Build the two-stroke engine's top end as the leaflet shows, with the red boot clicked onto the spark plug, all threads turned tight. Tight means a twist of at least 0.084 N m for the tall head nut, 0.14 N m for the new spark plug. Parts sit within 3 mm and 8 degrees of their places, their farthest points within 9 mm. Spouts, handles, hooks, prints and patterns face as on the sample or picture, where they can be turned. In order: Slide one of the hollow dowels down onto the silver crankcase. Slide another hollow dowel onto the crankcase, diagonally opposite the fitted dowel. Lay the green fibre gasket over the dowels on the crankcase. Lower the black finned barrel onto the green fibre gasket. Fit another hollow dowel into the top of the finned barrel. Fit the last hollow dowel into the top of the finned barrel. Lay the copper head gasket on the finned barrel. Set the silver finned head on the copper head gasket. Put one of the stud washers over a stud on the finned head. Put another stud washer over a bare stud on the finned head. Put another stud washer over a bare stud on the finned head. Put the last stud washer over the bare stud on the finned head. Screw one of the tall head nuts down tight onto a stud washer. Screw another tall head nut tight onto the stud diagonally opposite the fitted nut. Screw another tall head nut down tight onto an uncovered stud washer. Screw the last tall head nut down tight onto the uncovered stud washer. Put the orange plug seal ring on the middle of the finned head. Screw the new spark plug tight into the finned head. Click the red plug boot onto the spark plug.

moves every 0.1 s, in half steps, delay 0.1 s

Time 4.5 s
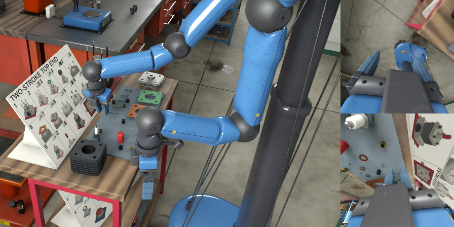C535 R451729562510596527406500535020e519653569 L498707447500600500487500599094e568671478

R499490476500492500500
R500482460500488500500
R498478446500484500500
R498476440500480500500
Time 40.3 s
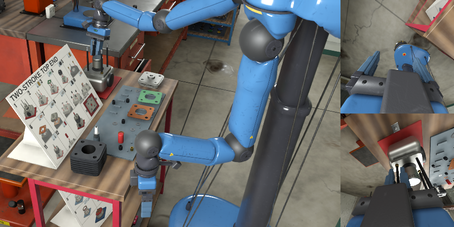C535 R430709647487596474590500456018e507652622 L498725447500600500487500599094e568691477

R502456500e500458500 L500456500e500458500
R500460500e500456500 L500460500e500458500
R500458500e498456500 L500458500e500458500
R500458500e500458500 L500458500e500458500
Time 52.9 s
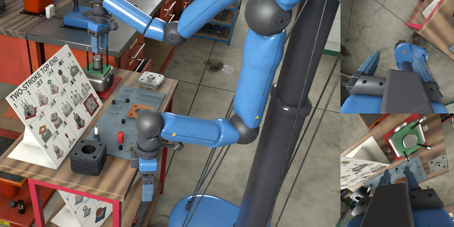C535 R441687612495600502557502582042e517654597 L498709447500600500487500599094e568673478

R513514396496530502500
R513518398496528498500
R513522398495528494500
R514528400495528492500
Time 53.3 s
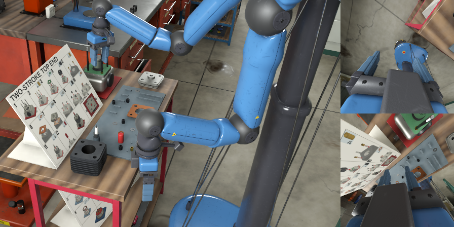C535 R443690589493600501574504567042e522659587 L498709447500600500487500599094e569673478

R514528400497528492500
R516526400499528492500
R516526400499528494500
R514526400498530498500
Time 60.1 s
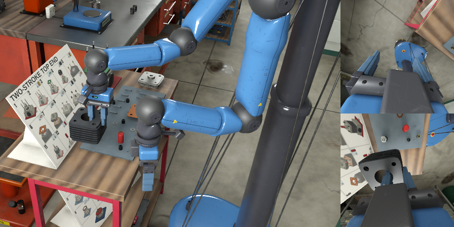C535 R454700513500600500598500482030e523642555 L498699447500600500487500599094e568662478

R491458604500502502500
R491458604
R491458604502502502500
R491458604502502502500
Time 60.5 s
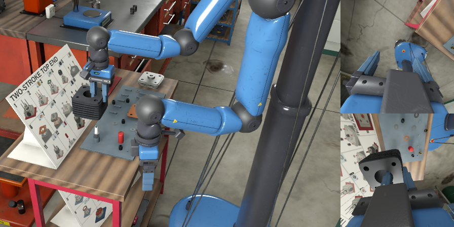C535 R452692536500600499598500481030e525647566 L498699447500600500487500599094e568662478

R491458604
R491456604501502506500
R489456602499502512500
R489456602500502516500
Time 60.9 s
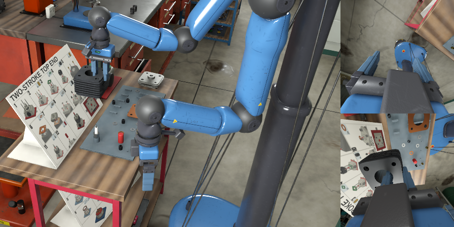C535 R450684559499600500598501480030e525649575 L498699447500600500487500599094e568662478

R487456602502502518500
R487456604502502518500
R489456604504502516500
R489458604505502514500
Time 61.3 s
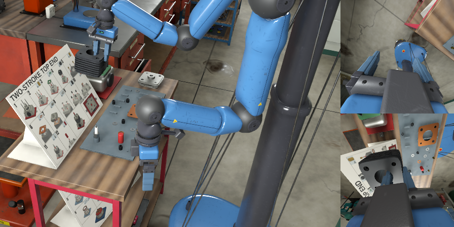C535 R447676581488599499597512479030e527650583 L498699447500600500487500599094e568662478

R491466604505502510500
R491476606505502506500
R493490607504504498500
R495502607501502490500
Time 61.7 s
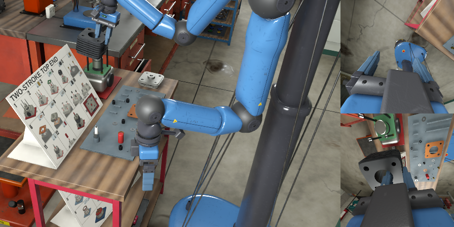C535 R445670605483598502596517478030e525649592 L498699447500600500487500599094e568662478

R496510599499502486500
R495510589498502484500
R499506566499502486500
R500500542497500492500
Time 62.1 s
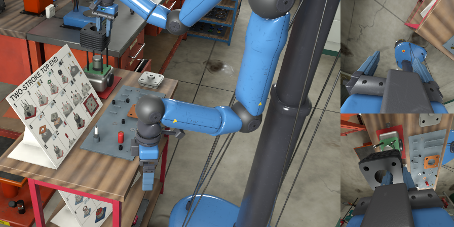C535 R443673627495600501597505476030e518642602 L498698447500600500487500599094e568662478

R502494518
R502490504500500502500
hold
hold
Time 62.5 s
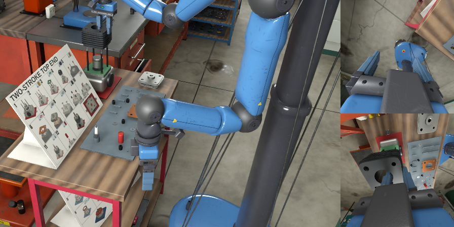C535 R443674633500600500597500476030e515639606 L498698447500600500487500599094e568662478

hold
hold
R500494498
hold
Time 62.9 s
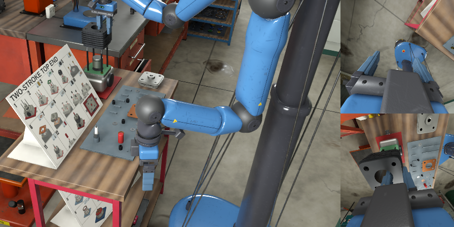C535 R443674633500600500597500476030e515639606 L498699447500600500487500599094e568662478

hold
hold
R502496498
R502500500
R502504500502498502500
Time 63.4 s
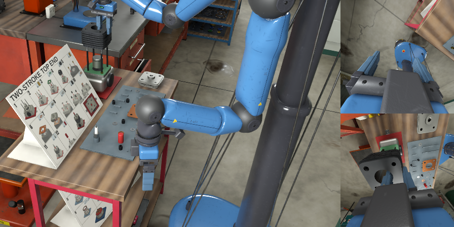C535 R443675633500600500597500476030e515639606 L498699447500600500487500599094e568662478

R502506500
R502506498
R502506498
R500512498
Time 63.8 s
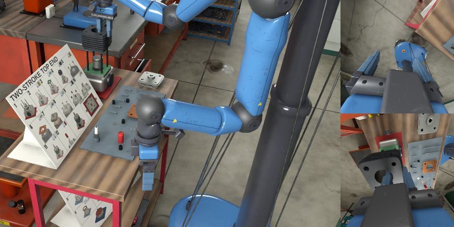C535 R443678633500600500597500477030e516640605 L498699447500600500487500599094e568662478

R502520500
R502528500
R502534500
R502536498
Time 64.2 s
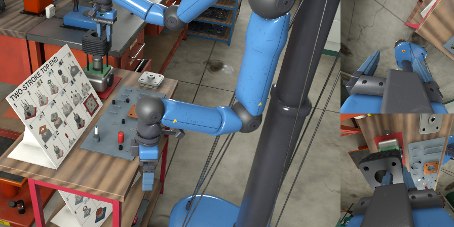C535 R443684633500600500597500477030e517641605 L498699447500600500487500599094e568662478

R502536498
R502534498
R502534500
R502536500
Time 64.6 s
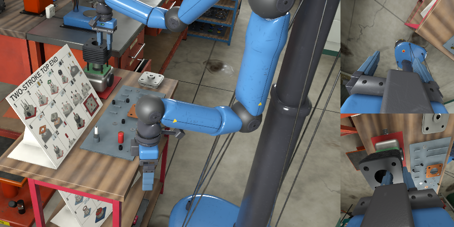C535 R443694633500600500597500476030e518642604 L498698447500600500487500599094e568662478

R500534500
R500524498
R502514498
R502510498
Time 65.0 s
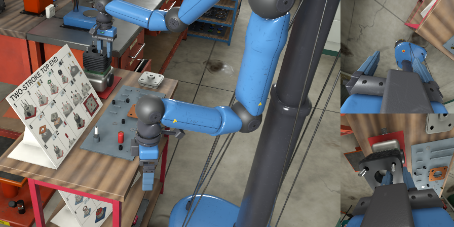C535 R443703633500600500597500477030e518642604 L498699447500600500487500599094e568662478

R502508500
R502502500
hold
hold
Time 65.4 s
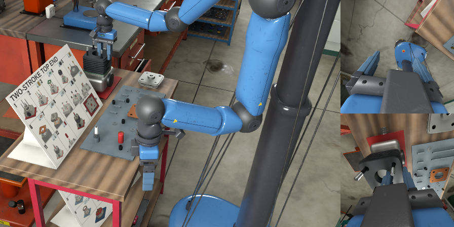C535 R443705633500600500597500477030e518642604 L498698447500600500487500599094e568662478

R500494500500500502500
hold
hold
hold
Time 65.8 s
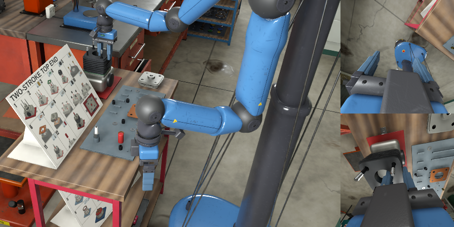C535 R443705633500600500597500477030e518642605 L498699447500600500487500599094e568662478

R502492498
hold
hold
hold
R502492500500500502510
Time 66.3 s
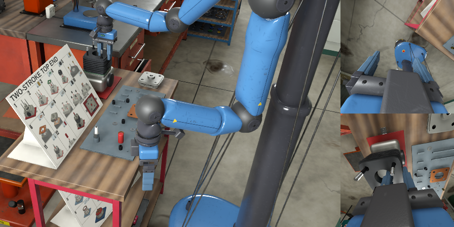C535 R443705633499600500597501476030e519643604 L498698447500600500487500599094e568662478

R502498500500500500500
hold
hold
hold
hold
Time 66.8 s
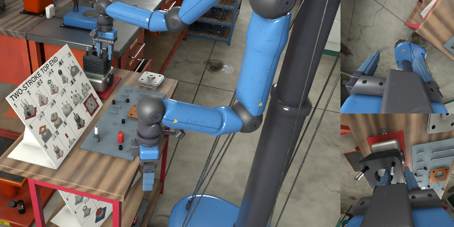C535 R444705633500600500597500476040e518642604 L498698447500600500487500599094e568662478

hold
hold
hold
hold
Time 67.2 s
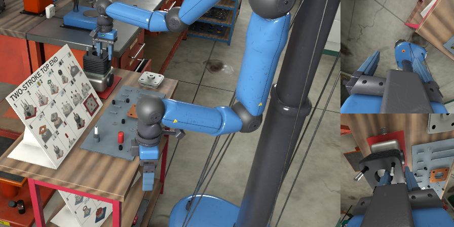C535 R444705633499600500597501476040e519642604 L498699447500600500487500599094e568662478

hold
R500486500
R500466500
R500436500
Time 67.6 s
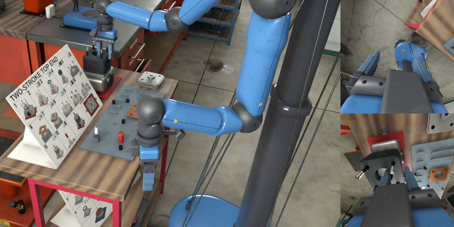C535 R444703633499600500597501476040e519642604 L498698447500600500487500599094e568662478

R503418494500498500478
R519430466500490500500
R537460436500482498500
R550490416500478498500
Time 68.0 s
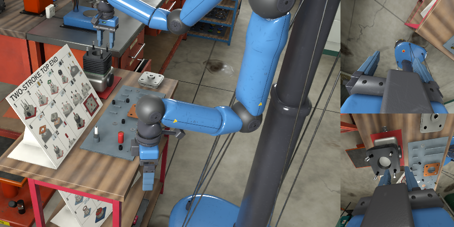C535 R446688628499600500598501481040e520644603 L498698447500600500487500599094e568662478

R552510406500476498500
R552530406500476498500
R553542410500476500500
R551548412498476500500
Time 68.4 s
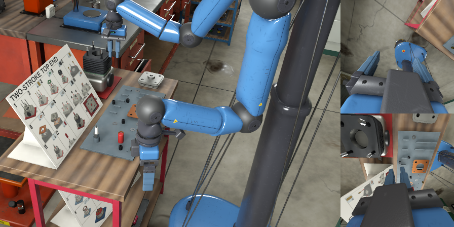C535 R457692608500600501600500499018e531652593 L498699447500600500487500599094e568662478

R549550414498476498500
R547550415500476498500
R549550414500478500500
R549550414498478500500
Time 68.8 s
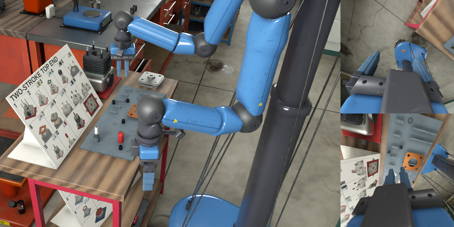C535 R468703589500600501598500517018e545658586 L498698447500600500487500599094e568662478

R547550415498476500500
R547550415500476500500
R550550416500478500500
R550550416498478500500
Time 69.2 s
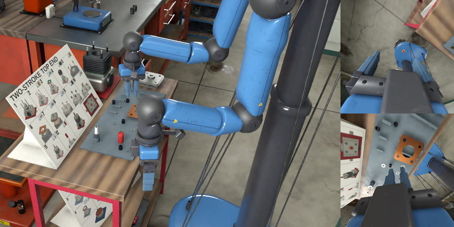C535 R479714570500600501594500535018e557661582 L498698447500600500487500599094e568662478

R548550417498478498500
R546548419498478498500
R542542425498480500500
R532532444500486500500
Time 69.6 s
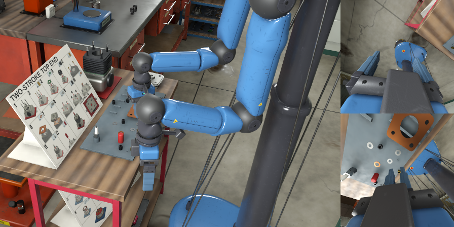C535 R489725552500600500587500550018e563661581 L498698447500600500487500599094e568662478

R519520466500492500500
R506508483498496500500
hold
hold
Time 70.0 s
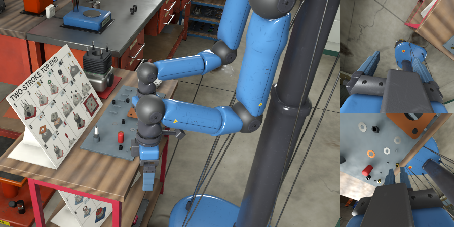C535 R493729545500600500584500555018e564662581 L498698447500600500487500599094e568662478

hold
hold
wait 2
R502512500
R502526502
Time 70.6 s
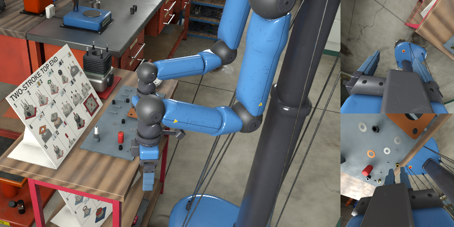C535 R493728545500600500584500555018e564662581 L498698447500600500487500599094e568662478

R502536502
R500540500
R500534500
R500522500
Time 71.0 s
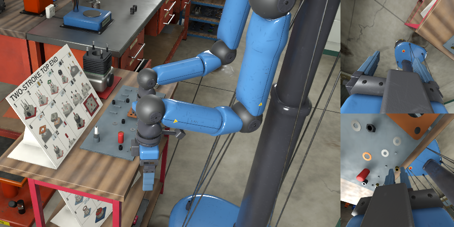C535 R493736546500600500584500555018e563661580 L498698447500600500487500599094e568662478

hold
hold
R500500500500500500481
hold
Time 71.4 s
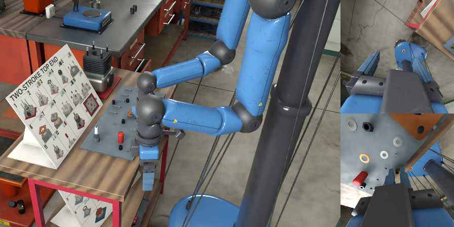C535 R493739546500600500584500555018e563661580 L498698447500600500487500599094e568662478

hold
hold
hold
hold
R498484504
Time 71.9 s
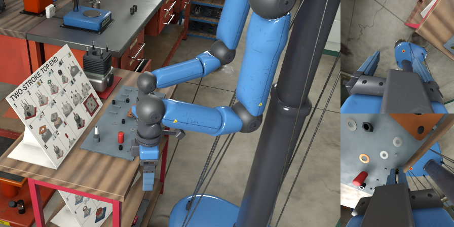C535 R493739546500600500584500555010e563661580 L498698447500600500487500599094e568662478

R493470513500502500500
R479462534500510500500
R464456556500516500500
R453450571500518500500
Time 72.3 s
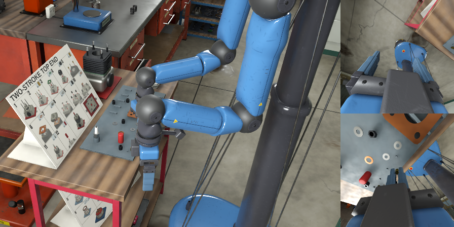C535 R491733549500600500585500552010e563661581 L498698447500600500487500599094e568662478

R450450576502520500500
R448448578502522500500
R448448578502520500500
R450448578502520500500
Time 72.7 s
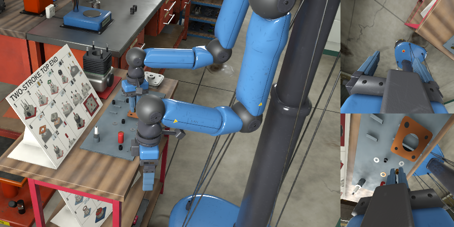C535 R480722565500600500592500538010e558661582 L498698447500600500487500599094e568662478

R450446576500520500500
R448446576500520500500
R448448576502522500500
R450448578502522500500
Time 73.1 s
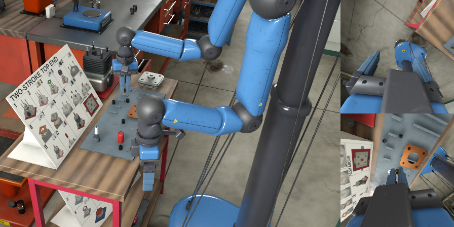C535 R469711582500600499597500524010e548659584 L498698447500600500487500599094e568662478

R450448578500520500500
R450448576500520500500
R450448576502520500500
R448448578502522500500
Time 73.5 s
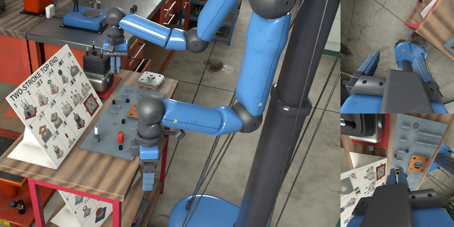C535 R458699599500600499600500508010e535654589 L498698447500600500487500599094e568662478

R450452578500522500500
R452462575500520502500
R455474569502516502500
R465486552502512500500
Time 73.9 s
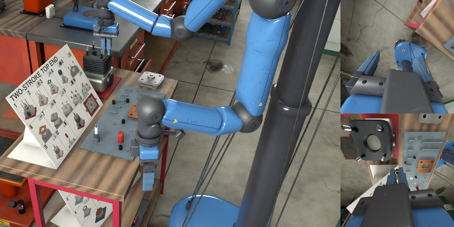C535 R446689617500600500600500492010e522646597 L498698447500600500487500599094e568662478

R477494535500508500500
R490498517
hold
hold
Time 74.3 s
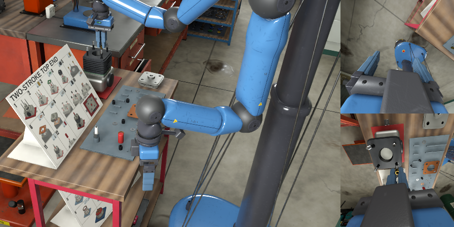C535 R441688625500600500599499485010e516641602 L498698447500600500487500599094e569662478

R500500498
hold
hold
R500504500
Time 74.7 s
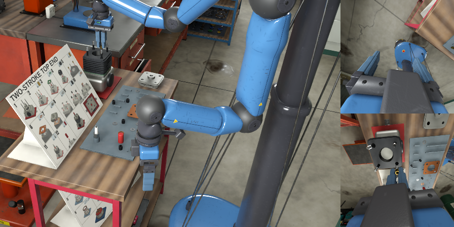C535 R441688625500600500599500485010e516641602 L498698447500600500487500599094e568662478

R500508500
R500510500
R500512500
R500516500
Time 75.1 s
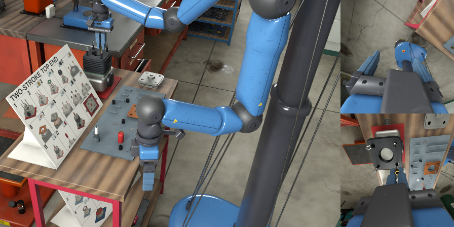C535 R441689625500600500599500485010e516641601 L498698447500600500487500599094e568662478

R500520500
R500524500
R500528500
R502524500
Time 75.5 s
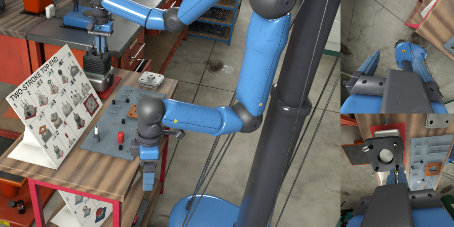C535 R441694625500600500599500485010e516641601 L498698447500600500487500599094e568662478

R500518500
R500510500
hold
hold
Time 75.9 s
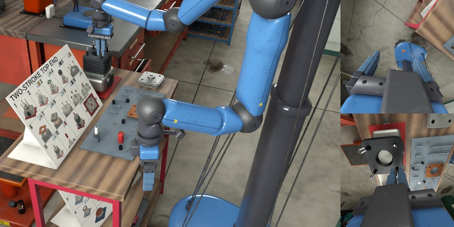C535 R441697625500600500599500485010e517642601 L498698447500600500487500599094e568662478

hold
R498500500
hold
hold
hold
R500500500
hold
hold
hold
R500500500500500500510
R500500500500500500506
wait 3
